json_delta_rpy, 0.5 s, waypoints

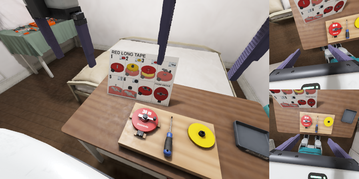R 373 -3 1232, 0 0 -100, 0 -100 0, 128. L 367 342 1173, 0 0 -100, 0 -100 0, 128. Base. Head 23 45. Camera 144 33 1355, 65 28 -71, 40 -92 0

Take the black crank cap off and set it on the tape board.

{"right": {"position": {"x": 0.4, "y": -1.2, "z": -0.1}, "rotation": {"roll": 0.1, "pitch": 0.0, "yaw": 0.0}}, "left": {"position": {"x": 0.8, "y": -1.8, "z": 0.0}, "rotation": {"roll": 0.2, "pitch": 0.1, "yaw": 0.0}}, "base": {"forward": 0.0, "left": 0.0, "turn_left": 2.6}}
